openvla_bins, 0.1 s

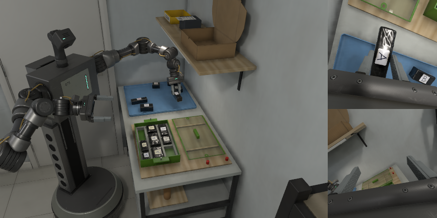R -241 -3 1163, 100 2 10, 5 75 -65, 110. L 91 -120 1906, 11 95 30, -94 20 -28, 39. Base. Camera 1919, 0 -84 -55

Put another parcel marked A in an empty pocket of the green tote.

128 128 128 128 128 128 255 115 136 112 128 129 128 72 128 128 128
